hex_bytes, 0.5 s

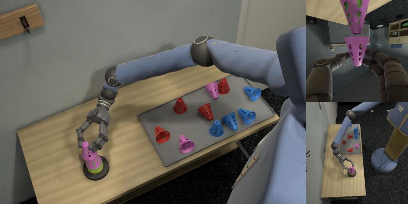R -391 1364 797, -33 20 -92, 93 -11 -36, 35, tips 0 -29 176, 15 31 178, -15 26 177. Base. Camera 1570, -6 80 59, 100 8 0

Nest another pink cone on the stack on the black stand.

A367D086D7FF7EF7DDDE7800800800800800800800800800800800800
